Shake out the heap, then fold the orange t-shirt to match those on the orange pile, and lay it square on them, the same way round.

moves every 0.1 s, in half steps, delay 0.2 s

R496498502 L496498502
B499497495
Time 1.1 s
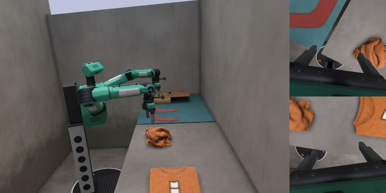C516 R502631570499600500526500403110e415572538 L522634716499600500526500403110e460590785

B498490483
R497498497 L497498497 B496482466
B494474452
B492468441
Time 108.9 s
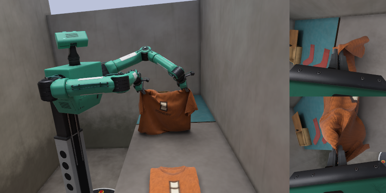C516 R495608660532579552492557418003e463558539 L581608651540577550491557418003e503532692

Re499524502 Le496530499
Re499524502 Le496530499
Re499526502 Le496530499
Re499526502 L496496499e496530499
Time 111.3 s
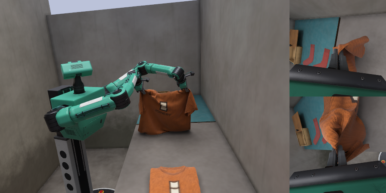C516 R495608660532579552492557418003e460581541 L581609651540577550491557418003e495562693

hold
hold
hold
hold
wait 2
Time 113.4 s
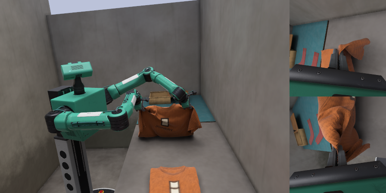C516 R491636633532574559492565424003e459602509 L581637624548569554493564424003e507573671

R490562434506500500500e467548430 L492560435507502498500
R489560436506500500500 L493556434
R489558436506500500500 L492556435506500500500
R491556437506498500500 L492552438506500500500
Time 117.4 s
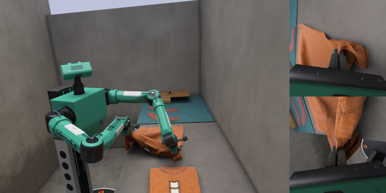C516 R462660593509571570494570429003e432616466 L545693579530570565493570429003e511608624

hold
hold
L499498502
hold
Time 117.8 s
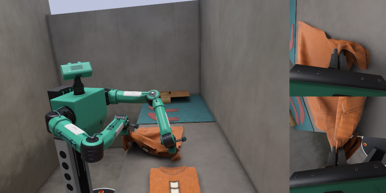C516 R460660594506572570493570429003e433615466 L542693579528571565493569428003e511608624

hold
hold
L499498502500498500500
hold
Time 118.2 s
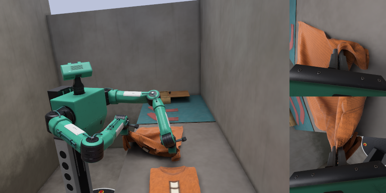C516 R460660594506572570493570429003e433615467 L542693579528571565493569428003e511608624

hold
hold
hold
hold
hold
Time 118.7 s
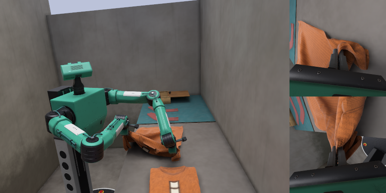C516 R460660594506572570493570429003e433615467 L542693579527571566493569428003e511608624

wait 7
R489512501498500499500 L495498503
R480524502 L492498506499498502500
R476530503497502500500 L494498508497498503500
R476532501 L494498508497498503500
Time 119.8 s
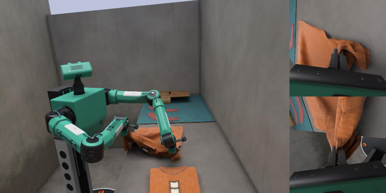C516 R458662594507572569494569428003e433616467 L542693580527571566493569428003e511608624

R477536499497500500500 L494500510
R481540497497498500500 L497500510499498502500
R486544498496498502500 L498498509497498500500
R490546497496500502500 L498498509496500502500
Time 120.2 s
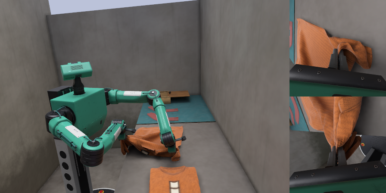C516 R454669594507573568493568427003e432620466 L541694582524572565493568427003e512608626

R492552494496500499500e495524503 L499500510496500502500
R494558492496500499500e493524499 L501502508497500500500
R494558492e492526501 L501504508496500499500
R495552490497500500500 L502504510
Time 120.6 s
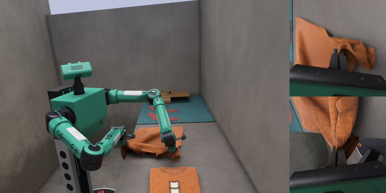C516 R453679593507575566493566425003e431626467 L541694583523574563493566425003e513608629

R499538492497500500500 L504502508497500500500
R504528493496500502500 L504502508497500500500
R515520492496500499500 L505502510
R526518491 L507502511497500500500
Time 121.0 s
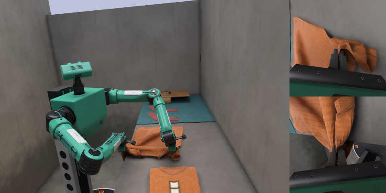C516 R452691591506576564493565424003e429631467 L542695585523576561493564424003e513608632

R535516490497500500500 L506502508
R543514489 L506502508497500500500
R552510489 L508504509
R554508488498502499500e514490512 L508502509
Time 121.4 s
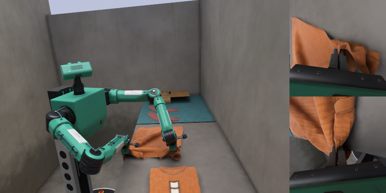C516 R459695589506578562493563423003e430632467 L543696587523577560493563423003e514608634

R556506490 L506502508498500499500
R556504490497500500500 L506502508
R556502490 L508502506
R552498492 L508500506
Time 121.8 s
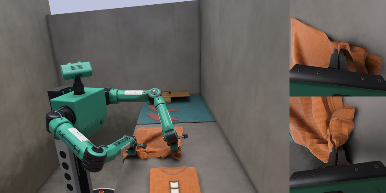C516 R471697586507578562492562422003e432630469 L545697588523577559493562422003e514608636

R531498495
hold
hold
hold
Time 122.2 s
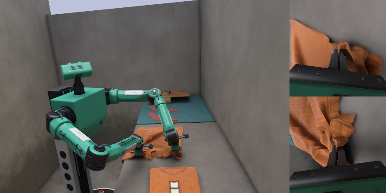C516 R480697584506579561492562422003e434630472 L547697589523577559493562422003e514608636

hold
L500500500
R499500502500500500519 L500500500499500502519
hold
hold
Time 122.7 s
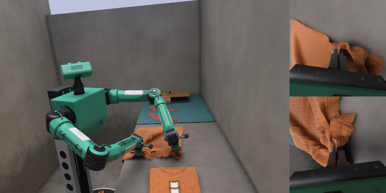C516 R480697584506579561492562422003e434630472 L547697589523577559493562422003e514609636

hold
hold
hold
hold
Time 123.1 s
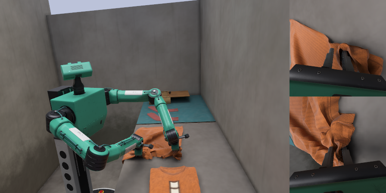C516 R480697585506579561492562422022e435630472 L547697589523578559493562422022e514609636

R496478486500500500503 L490478487501500498503
R493458471500500500504e484472473 L485458471501500498504
R493450462e481466470 L483450464
R490454468498500499504 L483454467498500499504
R484460491487500502500 L492462472487500500500
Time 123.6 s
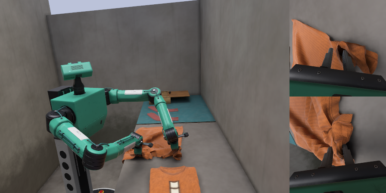C516 R480692580506579561492562422026e433627469 L545692585523577559493562422026e514607635

R476468513476500506503 L501470474475500502504
R474470525469498508500 L507472477469500503500
R472470526469498508504 L505474478469500503504
R472468524469498508500 L505474475469500503500
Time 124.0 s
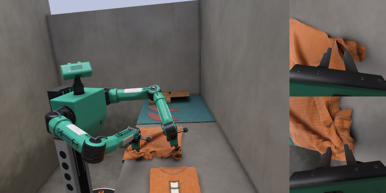C516 R476684579504586552491552415033e434618468 L545684579522584549493552415034e514602636

R469468521469498508504 L505472473469500503504
R470468519471500507500e540440561 L505472473469500503500
R472468521471500507504e536442560 L504472474469500503503
R471468522471498507500e534444565 L504472474469500503500
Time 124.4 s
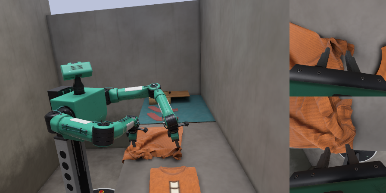C516 R470677584498595531490530405041e444605479 L546679573521594528492531405042e515600644

R472470521472498508500 L505472475472500502500
R482480511482500506500 L500482484483500501500
R492492504 L498494493
hold
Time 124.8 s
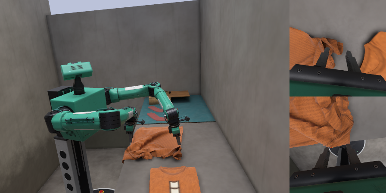C516 R465671588493599510490509401045e452592493 L547673568519598508492510401045e515599652

L497498497
hold
hold
R488528492497500497503 L494524498496500502500
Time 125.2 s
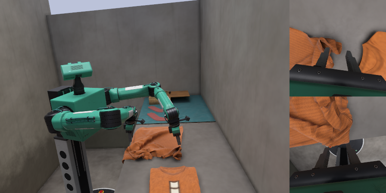C516 R464671588493599509489508401045e452591495 L547673567518598507492509401045e515599652

R477558483494500495505 L492550494493502502500e501524498
R472570481492498494500 L491562492492502504500
R472568481492498494500 L491560492492502504497
R472566481492500494500 L490560494492500504500
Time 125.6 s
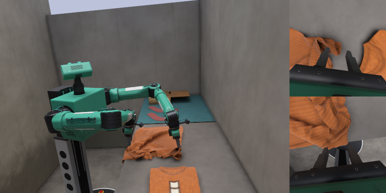C516 R462679586495600506490506401050e453593496 L547680567517598504491505401045e515602653

R474564481494500492500 L491556492495500503500
R483552489 L494546495496502502500
R493538496498500499503e505518507 L497536497
R498530499 L499530502
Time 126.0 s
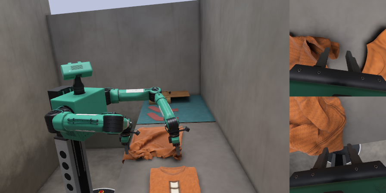C516 R456694582500600501490501400050e454599497 L545693565514599499490500400043e515609652

R497530500 L497528500
R497530500 L497530497
R498528499 L498528499
R498516499 L498516499
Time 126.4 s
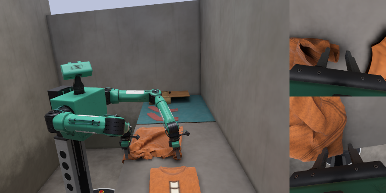C516 R456701582500600501490501400053e455604499 L545701565514599498490500401042e515613652

hold
hold
hold
hold
R498500499
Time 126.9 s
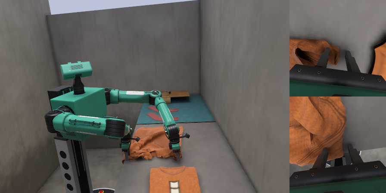C516 R456704582500600501490501400053e456607499 L545704565514599498490500401042e515616651

R497500497
R498500496 L498498499
hold
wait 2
R497500500
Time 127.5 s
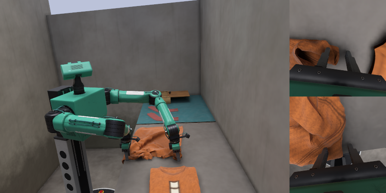C516 R456704582500600501490501400053e455607499 L545704565514599498490500401042e515616650

R497502500 L497502500
R498506499 L497506500
hold
hold
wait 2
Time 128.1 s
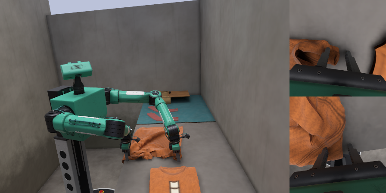C516 R456705582500600501490501400053e455607499 L545705565514599498490500401042e515616650

R497506500 L498504499
R497510500 L498508499
hold
hold
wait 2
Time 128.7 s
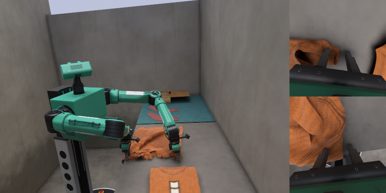C516 R456705582500600502490502401053e455608499 L545705565514599499490500401042e515616650

hold
R498508499497500500491 L498506499499500502493
hold
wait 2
R497508495497500503491 L498504499498500499493
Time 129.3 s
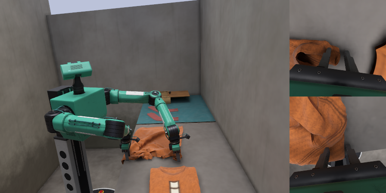C516 R456705582501600502490502400044e455608499 L545705565514599499490500401035e515617650

hold
R497508495497500500490 L498504499497500500492
hold
hold
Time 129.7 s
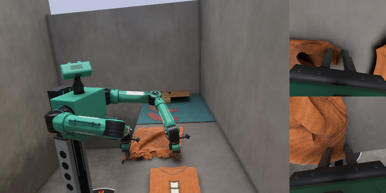C516 R456705582500600502490502400035e455608499 L545705565514599499490500401029e515617650

hold
R497508495497500503490 L497504497500498500490
L497504497500498500490
L498504499
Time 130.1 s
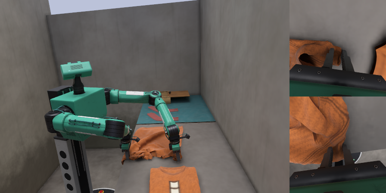C516 R456705582501600502491502400018e455608499 L545705565514599498490500401012e515617650

hold
R498508496497502500491 L498504499498500499497
L498504499498500499497
hold
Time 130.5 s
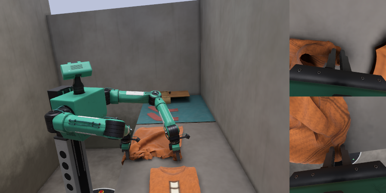C516 R456705582500600501491501400010e455608499 L545705565514599499490500400012e515617650

hold
R498508496500500500495 L497504500500500500495
R498508496500500500495
hold
hold
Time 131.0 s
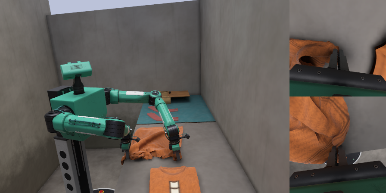C516 R456705582500600501490501400005e455608499 L545705565515599498490500400004e515617650

hold
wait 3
R498496496 L507486501
R498484496497500500500 L517470501500500503500
R497478497499500502490 L521462503
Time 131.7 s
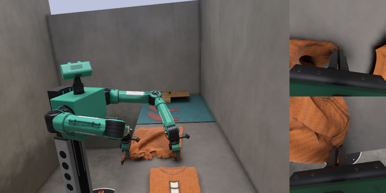C516 R456705582500600501490501400005e455608499 L545705565515599498490500400004e515617650

R497472500499500502500 L519458503
R497472500e498478499 L519458503
R498472499e498476499 L520458501e501482496
R498472499 L520460501
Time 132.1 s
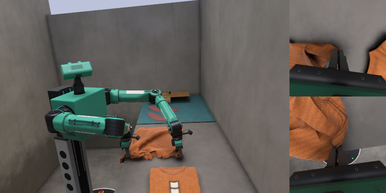C516 R457700581500600500490500400004e455605498 L550697565513599498490500400004e515613651

R498474499 L520460498
R496486499 L507480501
R498494499 L503490500
hold
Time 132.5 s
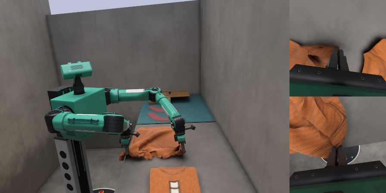C516 R456695581499600500490500400004e455600498 L555689565513599498490500400004e515609651

hold
hold
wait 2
R502482501499500502500 L516486503500500494500
R506462502499500504500 L533474507501500490500
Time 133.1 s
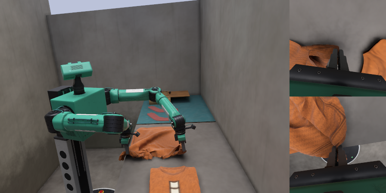C516 R457694581499600500490500400004e455600498 L555689566513599498490500400004e515609651

R507454504500500506500 L540466508499500489500
R507458504500500506500 L540468508499500489500
R509458502500500506500 L542468507500500487500
R509458502500500506500 L542468507499500486500
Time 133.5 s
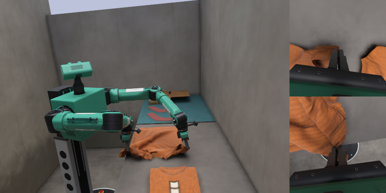C516 R458687582496600500490499400004e454597497 L562684567520598498490500400004e515607652

R509456502502500504500e494478495 L539468507498500487500
R507460504502500504500 L539470510499500489500
R507474504 L540480508499500489500
R509490502 L542490507501500490500
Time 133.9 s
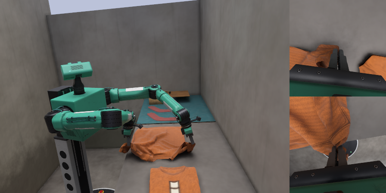C516 R461678583493600500490499400004e453592496 L572678569529596497490500400004e515604652

R510498503 L542498507499500492500
R509500505 L540498505499500492500
R509500505 L539498507499500492500
R510498503 L539496507501500490500
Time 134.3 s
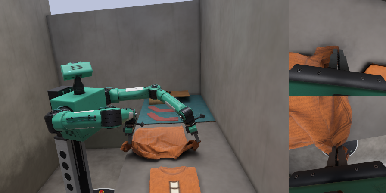C516 R463676583491600500490499400004e453591497 L582676570535594497490500400004e515604651

R509498502 L540496508501500490500
R507500504 L539496507499500492500
L523498504
R500498500
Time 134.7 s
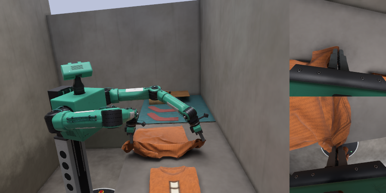C516 R466676584492600500490499400004e454591498 L591676572540591497490501400004e515605649

L496496499500500497500
hold
hold
hold
